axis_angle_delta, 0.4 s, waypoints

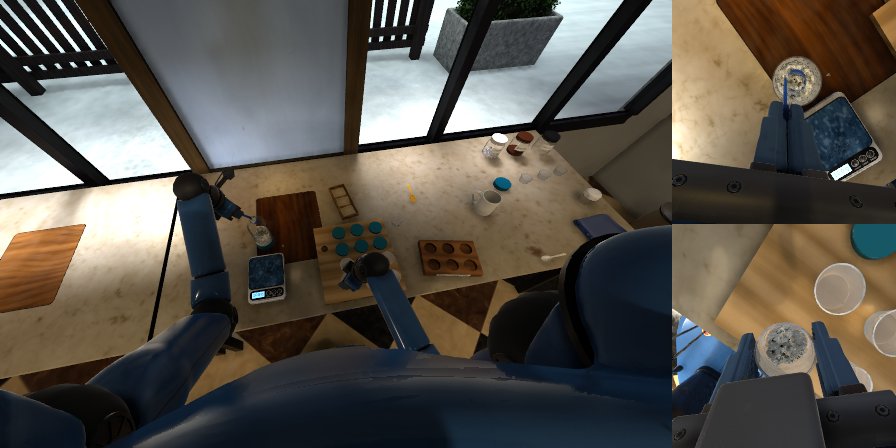R 386 -106 101, 23 25 -94, 72 -69 -1, 51. L 619 226 257, 30 -17 -94, -71 -70 -10, 6. Base. Head -10 57. Camera 99 -13 922, 53 -10 -84, -18 -98 0

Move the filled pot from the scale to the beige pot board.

right position: -0.5 -1.4 -4.7; rotation: -0.30 -0.17 -0.94 1.3; gripper: 4.8
left position: 0.0 0.0 0.0; gripper: 0.0
base: 0.0 0.0 0.0
head: 0.0 -0.1
